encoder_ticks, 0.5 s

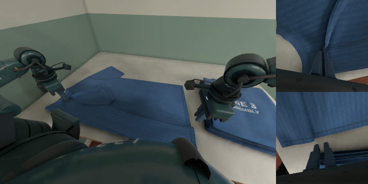R joints 128 31 -124 121 -67 64 -25, 364 -111 65, 1 0 -100, 98 18 1, 11. L joints 110 117 -101 125 -93 100 -13, 232 491 36, 0 0 -100, -36 -93 0, 2. Torso joints 260. Base. Head 24 46. Camera 103 33 389, 64 28 -72, 40 -91 0
3503,2395,634,3423,1285,2777,1760,11,3297,3377,899,3466,987,3191,1901,2,260,0,0,2048,2320,2570

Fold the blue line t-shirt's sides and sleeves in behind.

3504,2396,635,3423,1286,2778,1760,11,3239,3407,960,3497,1005,3187,1918,5,259,0,0,2048,2319,2570
